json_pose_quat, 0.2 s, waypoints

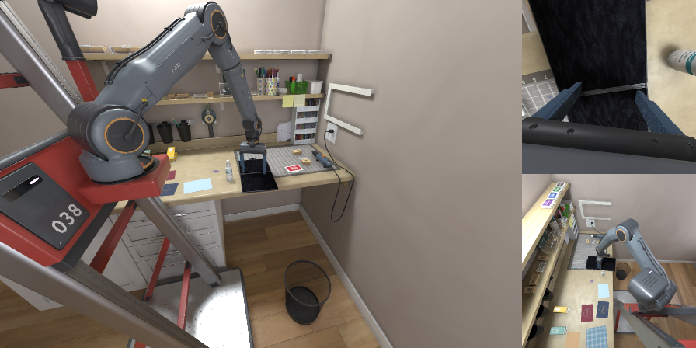R 426 413 824, 0 1 -100, -93 36 0, 111. Camera 262 -495 1351, 19 84 -51, 97 -22 -1
{"arm": {"position": [0.426, 0.413, 0.824], "rotation": [0.004, -0.567, 0.823, 0.003], "gripper": 0.111}}

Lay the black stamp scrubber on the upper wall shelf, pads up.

{"arm": {"position": [0.420, 0.377, 0.819], "rotation": [0.000, -0.520, 0.854, -0.001]}}
